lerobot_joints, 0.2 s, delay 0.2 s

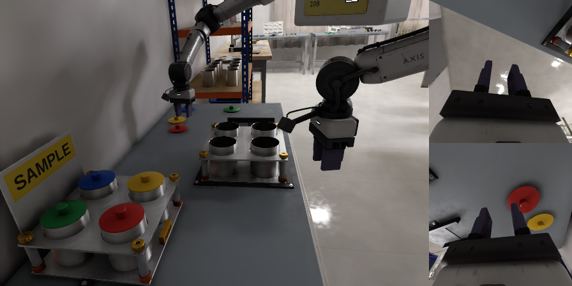R joints 38 69 -76 96 66 -56 1, 394 -453 97, 3 2 -100, 52 -86 0, 39. L joints 69 50 -100 105 69 -69 26, 459 252 178, 0 0 -100, -56 -83 0, 32. Torso joints 537. Base. Camera 951 528 471, -53 -74 -42, -79 60 -5
{"right_j1.pos": 38.0, "right_j2.pos": 69.2, "right_j3.pos": -75.8, "right_j4.pos": 96.4, "right_j5.pos": 66.3, "right_j6.pos": -56.4, "right_j7.pos": 0.6, "right_grip.pos": 42, "left_j1.pos": 69.1, "left_j2.pos": 49.7, "left_j3.pos": -99.7, "left_j4.pos": 105.3, "left_j5.pos": 68.9, "left_j6.pos": -69.4, "left_j7.pos": 26.4, "left_grip.pos": 34, "t1.pos": 537.4, "forward.pos": 0.0, "left.pos": 0.0, "turn_left.pos": 0.0}

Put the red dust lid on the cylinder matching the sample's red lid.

{"right_j1.pos": 36.1, "right_j2.pos": 68.4, "right_j3.pos": -75.2, "right_j4.pos": 83.6, "right_j5.pos": 73.0, "right_j6.pos": -52.6, "right_j7.pos": -10.8, "right_grip.pos": 42, "left_j1.pos": 69.1, "left_j2.pos": 49.7, "left_j3.pos": -99.8, "left_j4.pos": 105.3, "left_j5.pos": 69.0, "left_j6.pos": -69.4, "left_j7.pos": 26.4, "left_grip.pos": 34, "t1.pos": 537.4, "forward.pos": 0.0, "left.pos": 0.0, "turn_left.pos": 0.0}
